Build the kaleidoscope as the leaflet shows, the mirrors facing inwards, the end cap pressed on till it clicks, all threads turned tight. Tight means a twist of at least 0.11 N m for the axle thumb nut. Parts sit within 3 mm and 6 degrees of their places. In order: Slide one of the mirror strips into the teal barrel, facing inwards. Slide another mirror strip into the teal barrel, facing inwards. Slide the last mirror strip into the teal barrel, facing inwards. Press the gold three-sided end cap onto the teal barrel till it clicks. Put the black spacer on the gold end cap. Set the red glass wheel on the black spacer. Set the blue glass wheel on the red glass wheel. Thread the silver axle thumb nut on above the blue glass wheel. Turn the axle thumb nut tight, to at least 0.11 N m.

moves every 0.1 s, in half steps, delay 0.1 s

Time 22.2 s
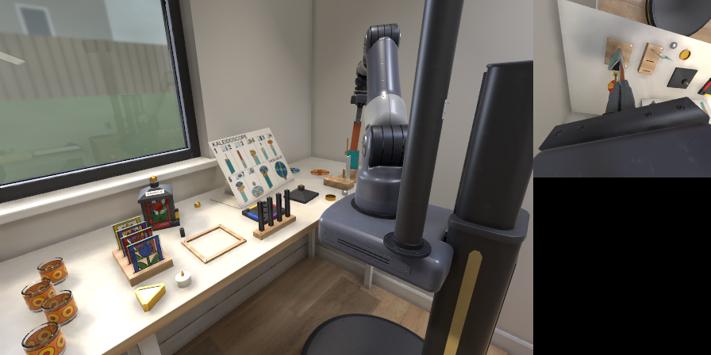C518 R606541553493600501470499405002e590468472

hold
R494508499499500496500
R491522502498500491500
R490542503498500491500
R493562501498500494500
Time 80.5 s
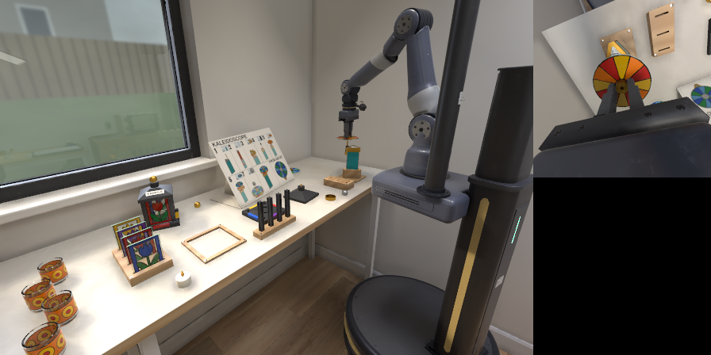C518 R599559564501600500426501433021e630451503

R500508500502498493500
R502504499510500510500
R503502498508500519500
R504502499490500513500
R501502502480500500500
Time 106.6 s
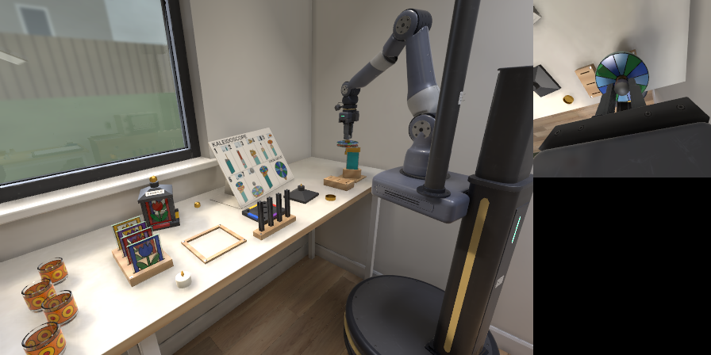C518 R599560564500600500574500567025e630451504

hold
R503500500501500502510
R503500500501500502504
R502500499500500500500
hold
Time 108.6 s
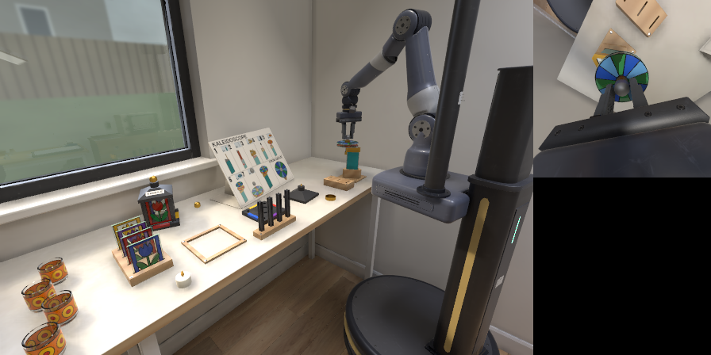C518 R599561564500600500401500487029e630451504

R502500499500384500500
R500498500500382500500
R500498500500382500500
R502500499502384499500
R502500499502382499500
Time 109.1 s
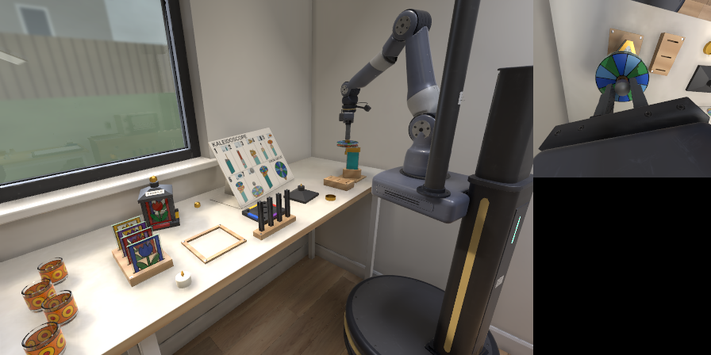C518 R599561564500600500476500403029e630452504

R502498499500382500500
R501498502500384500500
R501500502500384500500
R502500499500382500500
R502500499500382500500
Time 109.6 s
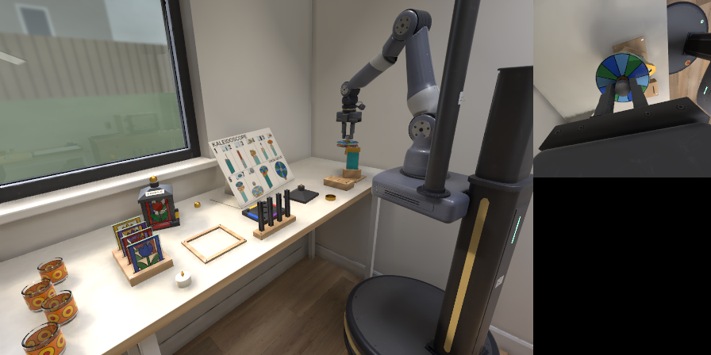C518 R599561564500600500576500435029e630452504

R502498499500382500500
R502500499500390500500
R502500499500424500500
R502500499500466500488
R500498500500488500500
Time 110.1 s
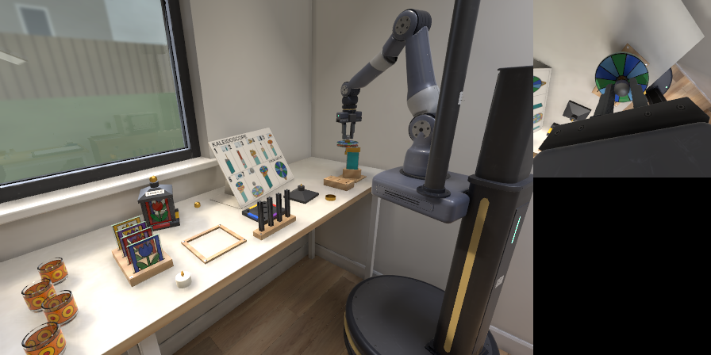C518 R599561564500600500598500517029e630452504

hold
hold
R503498500501508502500
R503498500501548502500
R502498499500594500490
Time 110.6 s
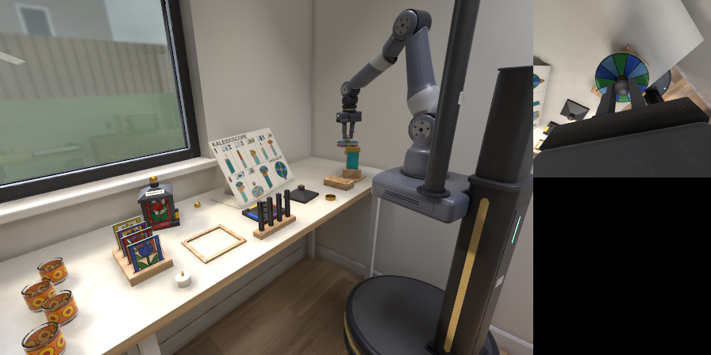C518 R599561564500600500599500514025e630452504

R500498500500614500500
R500498500500618500500
R502498499501618502500
R502498499501616502500
R501498502501618502500
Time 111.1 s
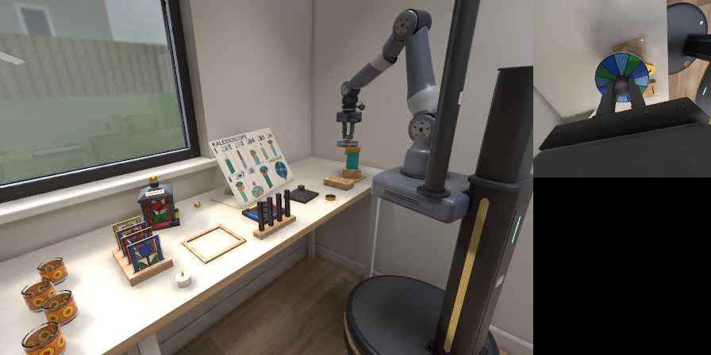C518 R599561564500600500561500421024e630452504

R501498502501620502500
R500498500501620502500
R500498500501620502500
R500498500501618502500
R503498500500620500500
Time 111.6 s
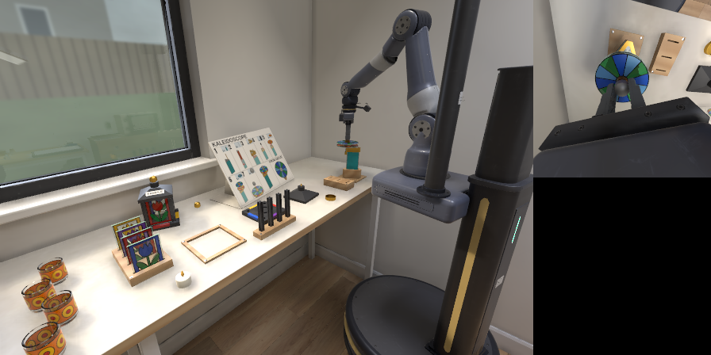C518 R599561564500600500456500410024e629452504

R503498500500618500500
R502498499501618502500
R502500499500620500500
R500500500500618500500
R500500500501618502500
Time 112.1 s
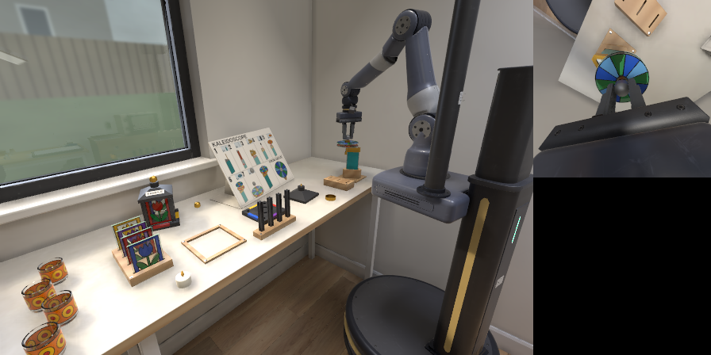C518 R599561564500600500400500500024e629452504

R503500500501620502500
R503500500501616502500
R500500500501616502500
R500500500501618502500
R501500502501620502500
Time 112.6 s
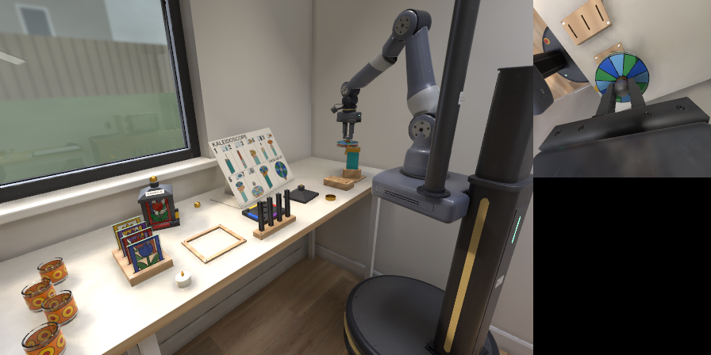C518 R599561564500600500455500589024e629452504

R503500500501620502500
R503500500501618502500
R500500500500618500500
R500500500500610500500
R502500499500568500500
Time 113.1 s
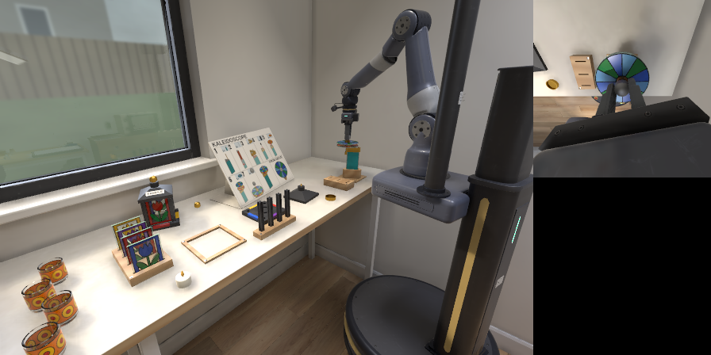C518 R599561564500600500560500580024e629452504

hold
hold
R503500500500500500500
R503500500500500500510
R500500500500500500505
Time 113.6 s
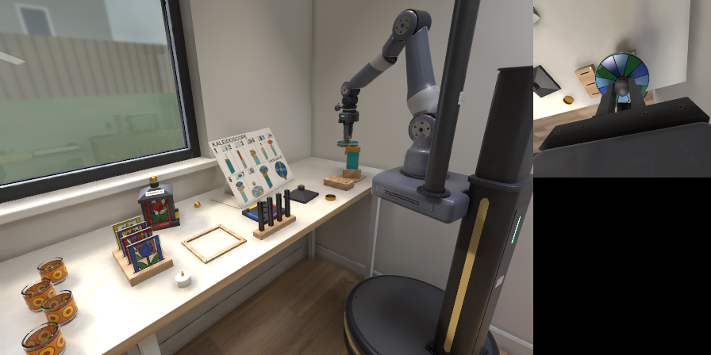C518 R599561564500600500574500567024e629452504

hold
R502498499
R502498499500492500500
R502498499500452500500
R500500500500408500500
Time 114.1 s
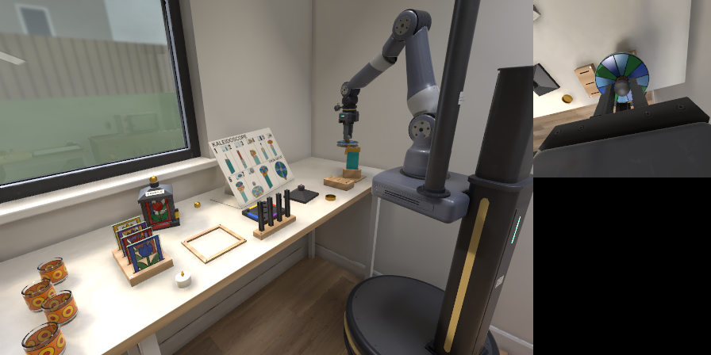C518 R599561564500600500570500572029e629452504

R503500500501388502500
R503500500501384502500
R502498499500382500500
R500498500500382500500
R500500500500384500500
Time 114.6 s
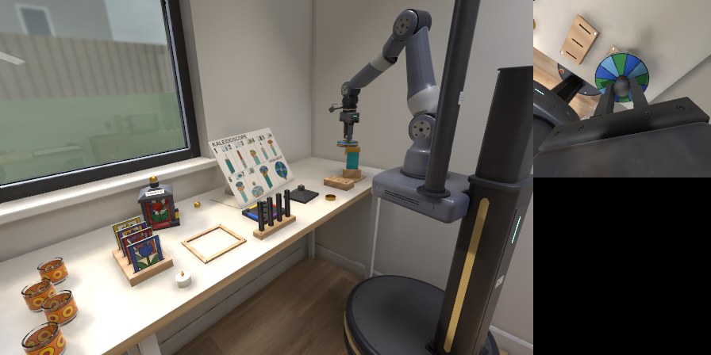C518 R599561564500600500473500596029e630452504

R502500499502384499500
R502500499502382499500
R502498499500380500500
R502498499500382500500
R502498499500384500500
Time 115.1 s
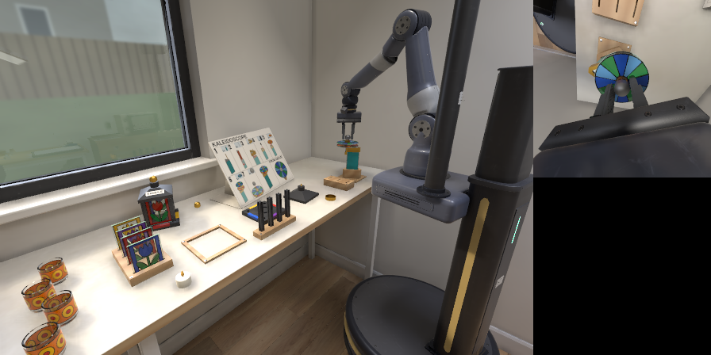C518 R599561564500600500402500519029e630452504

R502500499500384500500
R501500502500382500500
R503500500502384499500
R502500499502382499500
R502498499500382500500
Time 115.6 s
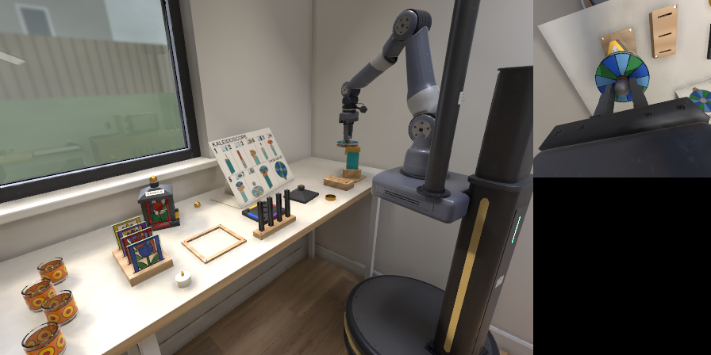C518 R599561564500600501438500422029e630452504

R500498500500384500500
R500500500500382500500
R502500499502384499500
R502500499502382499500
R502498499500382500500
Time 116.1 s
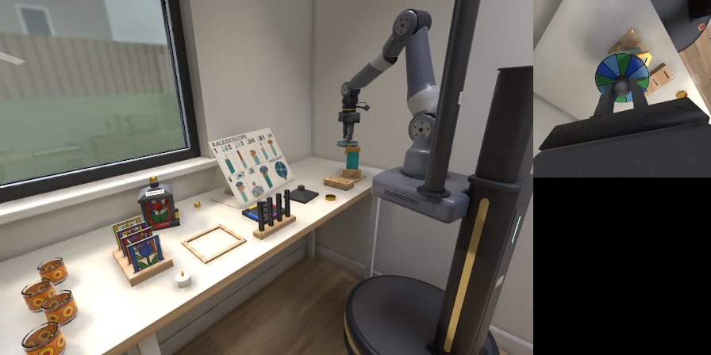C518 R599561564500600500541500409029e630452504

R503498500500384500500
R503500500500384500500
R502500499502384499500
R500500500502390499500
R500498500500424500500
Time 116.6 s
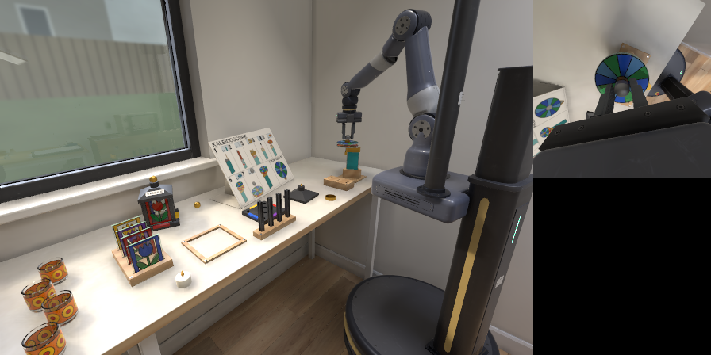C518 R599561564500600500600500494029e630452504

R502498499500462500488
hold
R502500499
R500500500500500500500
R502500499498508501500
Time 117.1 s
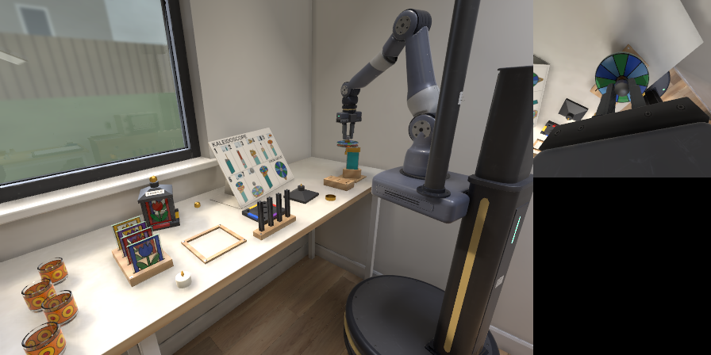C518 R599561564500600500598500520025e630451504

R502500499498548501500
R502500499500594500490
R500500500500614500500
R500500500501616502500
R502500499501620502500
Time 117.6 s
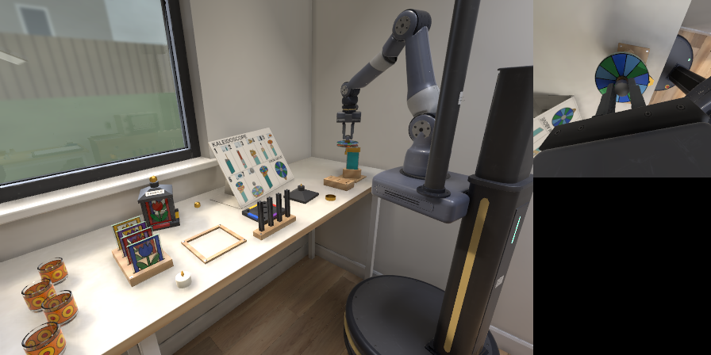C518 R599561564500600500589500454024e629452504

R502500499501620502500
R501500502498618501500
R501500502498618501500
R502500499501620502500
R502500499501618502500
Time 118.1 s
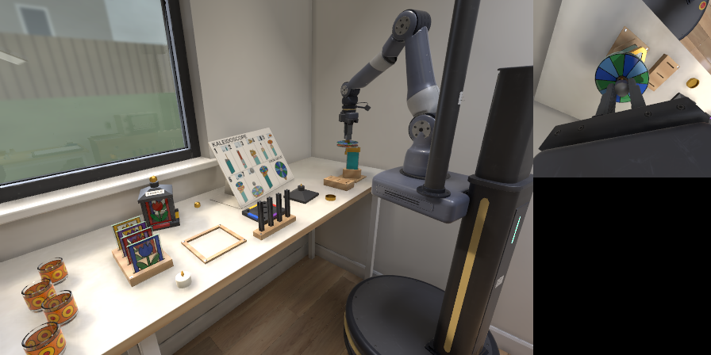C518 R599561564500600500498500400024e629452504

R500500500500618500500
R500500500500620500500
R502500499500620500500
R503500500501616502500
R503500500501618502500
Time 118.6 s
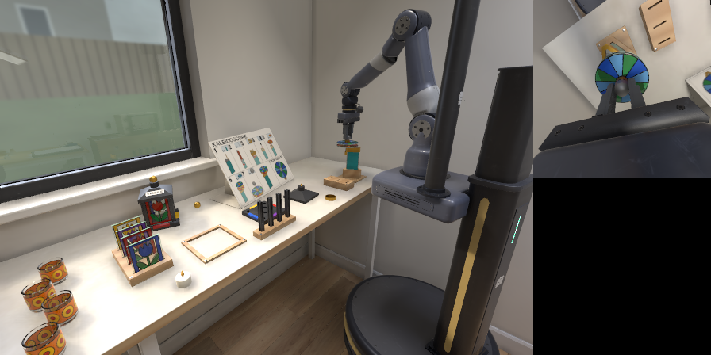C518 R599561564500600500410500457024e629452504

R500500500500618500500
R500500500500618500500
R502500499501618502500
R503500500501620502500
R501500502500618503500
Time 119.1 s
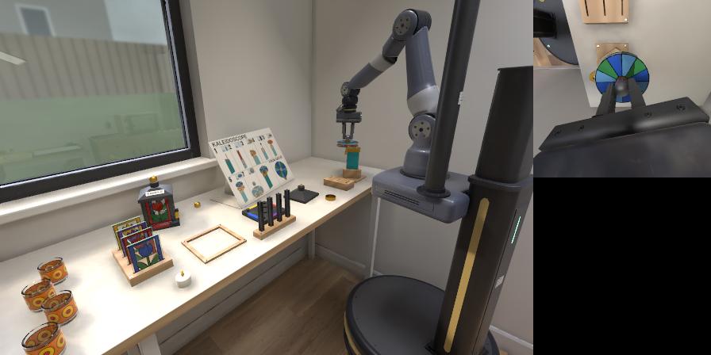C518 R599561564500600500421500561024e629452504

R500500500500618503500
R500500500500616500500
R500500500500620500500
R502500499501618502500
R502500499501618502500
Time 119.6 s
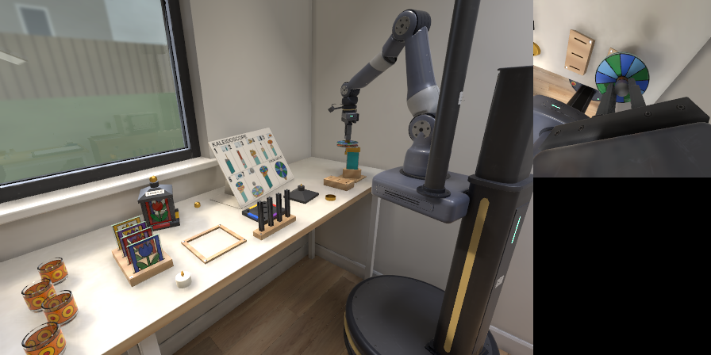C518 R599561564500600500520500598024e629452504

R502500499500608500500
R501500502500570500500
R502500499500526500500
R502500499
hold
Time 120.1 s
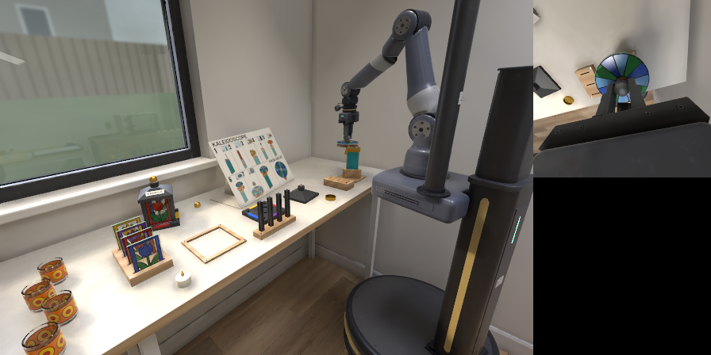C518 R599561564500600500575500566024e629452504

R502500499500498500510
R502500499500500500505
R500500500500500500500
hold
R503500500500492500500
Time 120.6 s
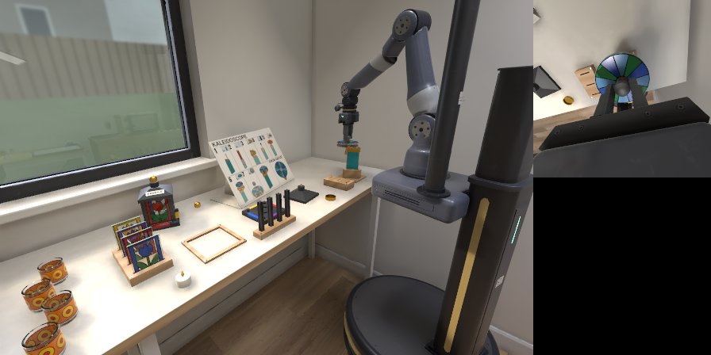C518 R599561564500600500575500567029e629452504

R503500500500452500500
R502500499500408500500
R502498499500386500500
R502498499500382500500
R500498500500386500500
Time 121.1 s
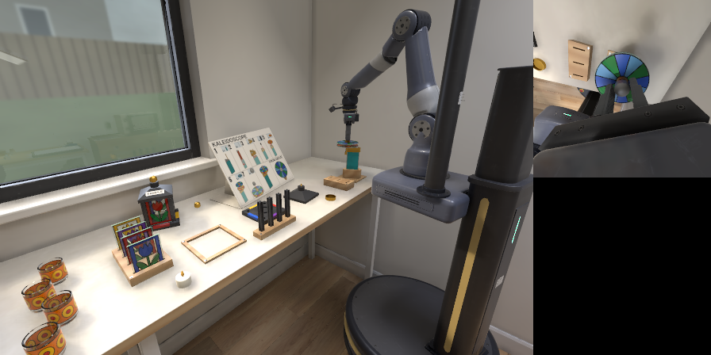C518 R599561564500600500515500599029e629452504

R500500500500384500500
R502500499500382500500
R502500499500382500500
R502498499500382500500
R503498500500384500500
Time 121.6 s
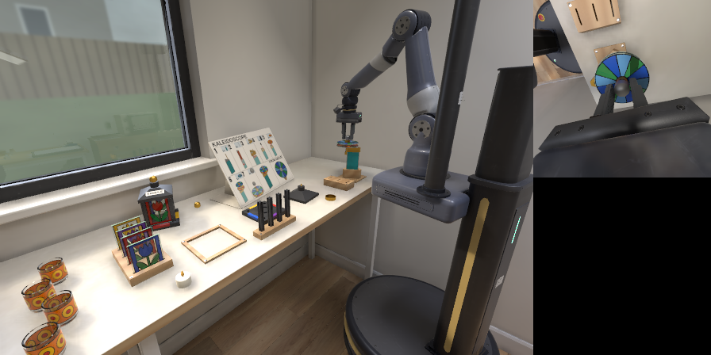C518 R599561564500600500419500559029e629452504

R503500500500382500500
R500500500500384500500
R500500500500386500500
R502498499500384500500
R502498499500382500500
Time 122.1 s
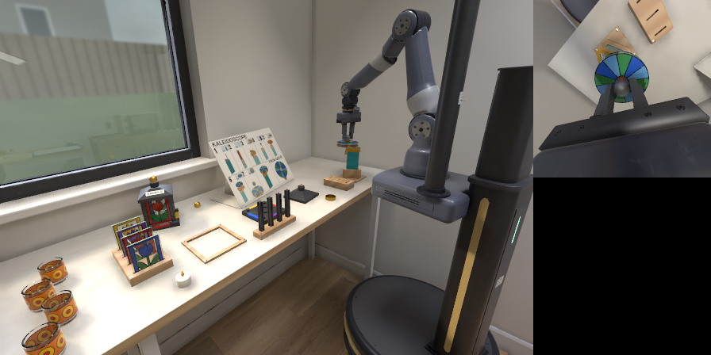C518 R599561564500600500411500455029e629452504

R502500499500384500500
R502500499502382499500
R502500499502382499500
R500498500500384500500
R501500502500382500500
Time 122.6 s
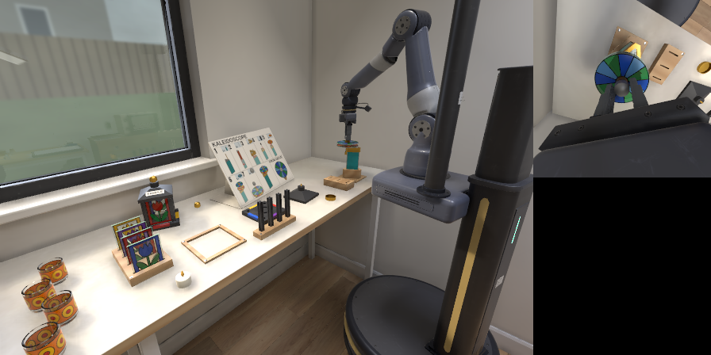C518 R599561564500600500498500400029e629452504

R503500500500382500500
R502500499500384500500
R502498499500382500500
R502498499500384500500
R502498499500384500500
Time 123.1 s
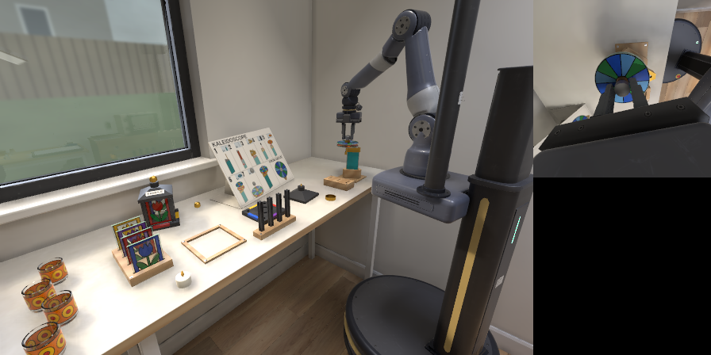C518 R599561564500600500589500454029e629452504

R500500500500392500500
R500500500500426500500
R502500499500464500488
R502498499501488502500
hold
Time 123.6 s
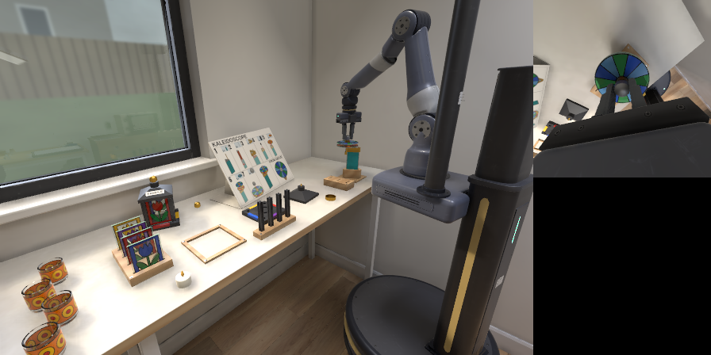C518 R599561564500600500598500520026e629452505

R502498499500500500500
R502498499500508500500
R502498499500550500490
R502498499500594500500
R502498499500612500500
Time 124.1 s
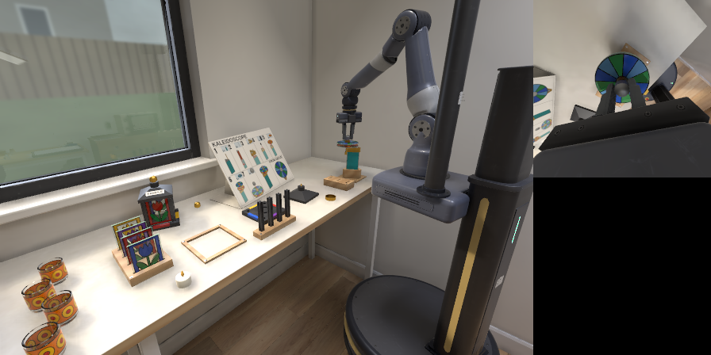C518 R599561564500600500600500495025e629452504

R500498500500614500500
R500498500500618500500
R502498499500618500500
R502498499501618502500
R503500500501620502500
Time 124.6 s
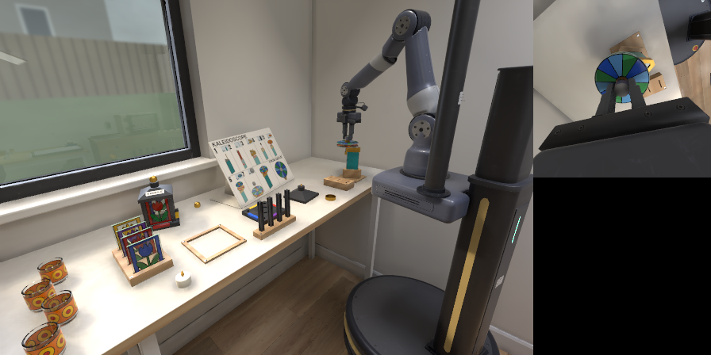C518 R599561564500600500542500409025e629452504

R501500502498620501500
R500500500498616501500
R500500500501620502500
R502498499501620502500
R502498499500620500500
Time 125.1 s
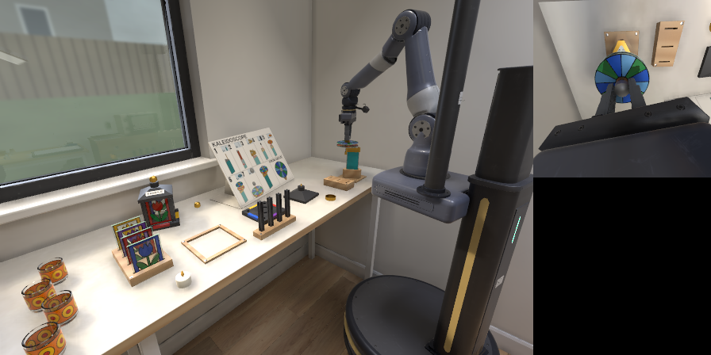C518 R599561564500600500437500422025e629452504

R500500500500618500500
R500500500500618500500
R502500499501620502500
R502500499501620502500
R503500500500620503500
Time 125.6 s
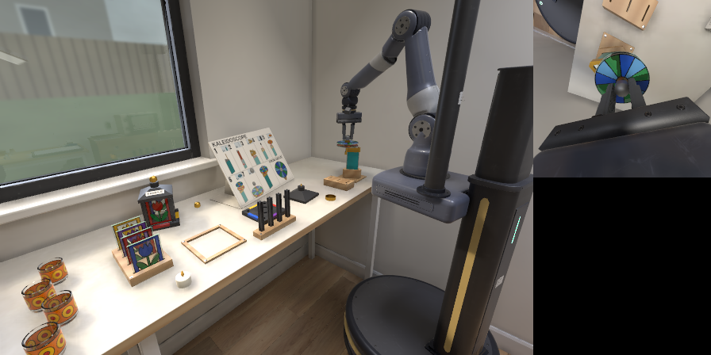C518 R599561564500600500402500522025e629452504

R501500502500616503500
R500500500501618502500
R500500500500618500500
R500500500501616502500
R502500499501616502500
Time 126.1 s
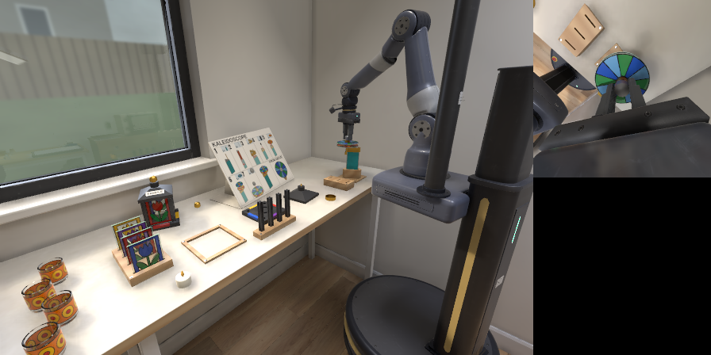C518 R599562564500600500476500597025e629452505

R503500500501618502500
R501500502501620502500
R500500500500610500500
R502500499500570500500
R502500499500526500500
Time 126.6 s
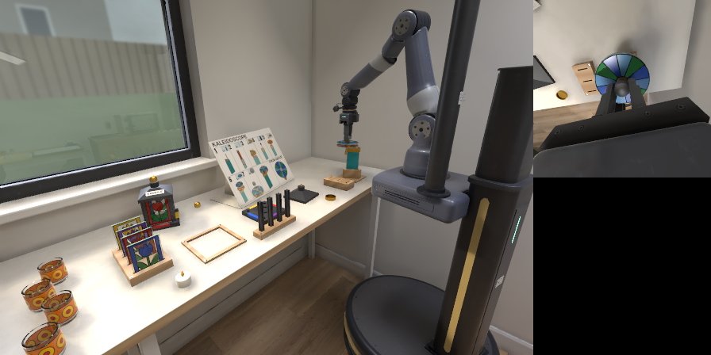C518 R599562564500600500571500570025e629452505

hold
hold
R502500499500500500510
R502500499500500500504
hold
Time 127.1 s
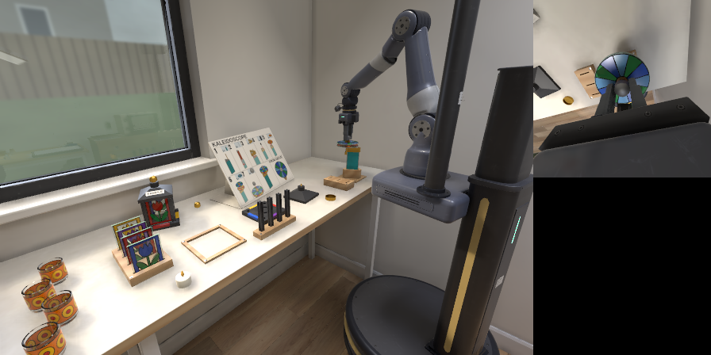C518 R599562564500600500575500567031e629452505

hold
R501498502500492500500
R501498502500456500500
R502500499500416500500
R502500499500398500500
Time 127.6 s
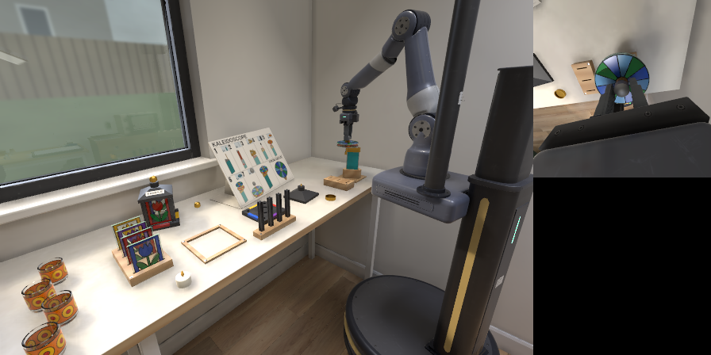C518 R599562564500600500557500582029e629452505

R502498499500394500500
R502498499500392500500
R502500499500394500500
R500500500500394500500
R500498500500394500500
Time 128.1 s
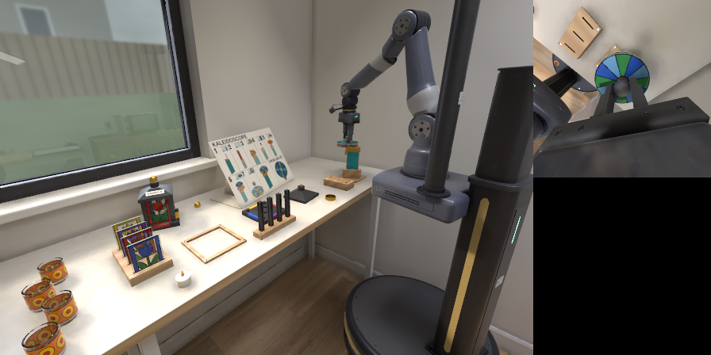C518 R599562564500600500462500593029e629452505

R502498499500394500500
R502500499500392500500
R503500500500394500500
R503500500500394500500
R502498499500394500500
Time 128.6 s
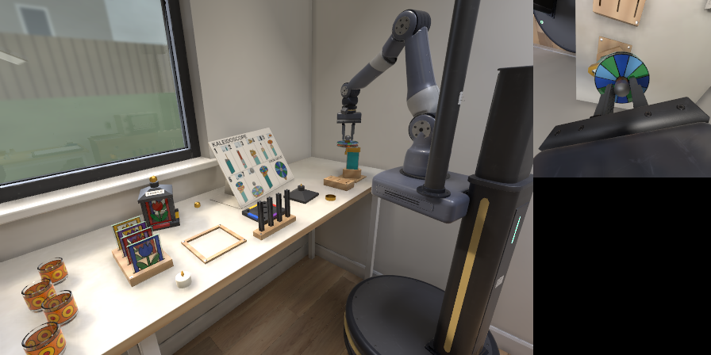C518 R599562564500600500402500518029e629452504

R500498500500394500500
R500500500500392500500
R502500499500394500500
R502500499500394500500
R502498499500400500500
